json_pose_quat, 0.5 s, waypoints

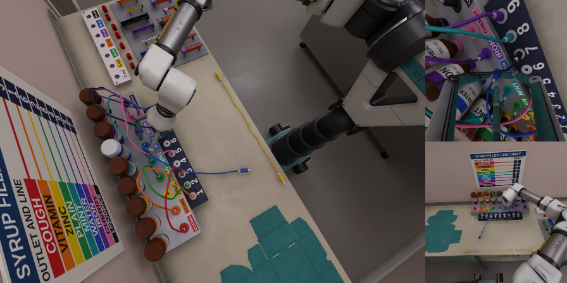R 702 -264 95, 51 0 -86, -42 87 -26, 32, tips 0 -22 199, 18 10 199, -20 13 199. Base. Camera 624 -16 784, -18 -20 -96, -88 48 7
{"arm": {"position": [0.702, -0.264, 0.095], "rotation": [0.257, -0.246, 0.932, -0.070], "gripper": 0.032, "thumb": [0.000, -0.022, 0.199], "index": [0.018, 0.010, 0.199], "middle": [-0.020, 0.013, 0.199]}, "base": [0.000, 0.000, 0.000]}

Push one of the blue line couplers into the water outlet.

{"arm": {"position": [0.576, -0.261, 0.124], "rotation": [0.256, -0.246, 0.932, -0.069], "gripper": 0.033, "thumb": [0.000, -0.023, 0.199], "index": [0.019, 0.011, 0.199], "middle": [-0.021, 0.012, 0.199]}}
